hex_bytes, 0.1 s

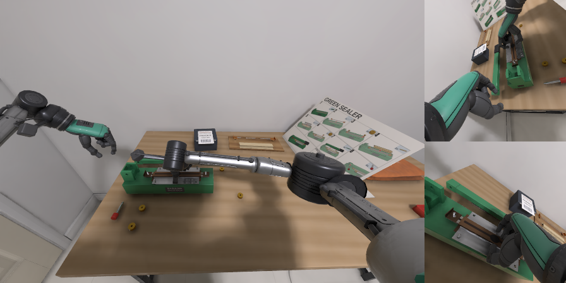R -122 433 361, -10 99 -1, -2 1 100, 18, tips 17 24 107, 17 70 107, 6 44 75, -10 40 66, -22 39 59. L -380 354 391, 0 100 0, -90 0 -43, 14, tips 15 -26 124, 15 -67 125, 6 -43 74, -10 -40 66, -21 -39 59. Base. Head -12 29. Camera 497, 2 60 80, 100 -3 0

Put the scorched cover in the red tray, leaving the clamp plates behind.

8027F8830800800800D01800800800800800800800800800800800800800800800800800800800800800DB6800800800800800800800800800800800800800800800800800800800800
